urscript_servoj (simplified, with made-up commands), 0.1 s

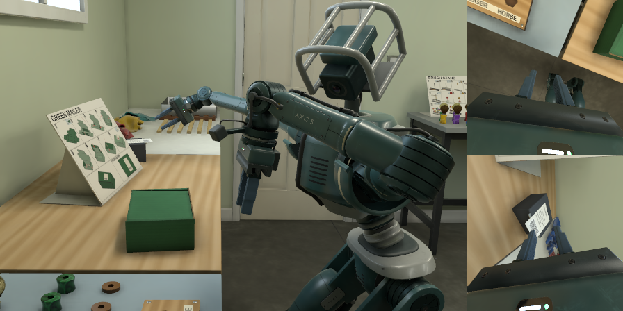R joints 110 85 -99 49 117 -49 -137, 495 -759 157, 85 -13 -51, 52 6 85, 36. L joints 138 68 -108 124 111 -97 55, 356 279 172, 18 0 -98, 0 -100 0, 36. Torso joints 270. Base. Camera 530 1147 481, -17 -96 -23, -99 17 2
right: servoj([1.9227, 1.4863, -1.7314, 0.8486, 2.0423, -0.8468, -2.3883])
right: rq_move(172)
left: servoj([2.4083, 1.1936, -1.8793, 2.1595, 1.9392, -1.6957, 0.9518])
left: rq_move(172)
set_torso([0.270])
set_base([0.000, 0.000, 0.0000])

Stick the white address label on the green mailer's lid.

left: servoj([2.4072, 1.1932, -1.8801, 2.1580, 1.9384, -1.6955, 0.9505])
set_base([-0.001, -0.028, 0.0256])
